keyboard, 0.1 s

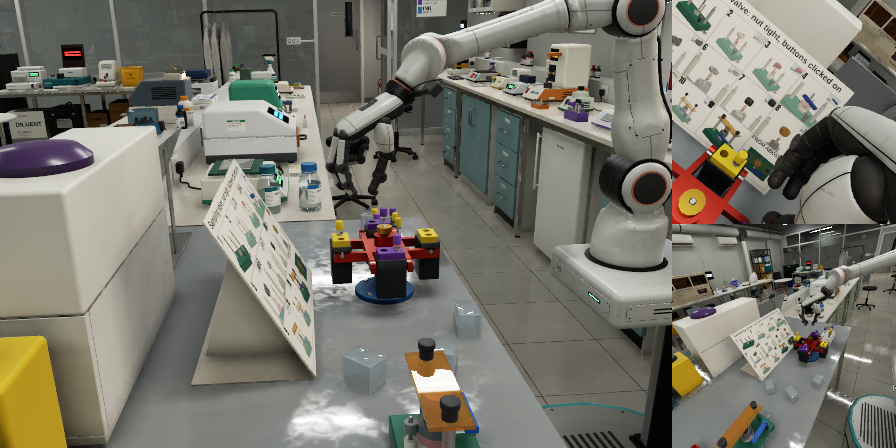R 47 321 1216, -2 100 -2, -98 -3 -17, 24, tips 21 44 176, 34 90 178, 9 89 178, -14 57 93, -30 55 85. Base. Camera 1374, -1 31 95, 100 2 0

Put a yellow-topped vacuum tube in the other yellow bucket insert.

> d12 f6 w19 q2
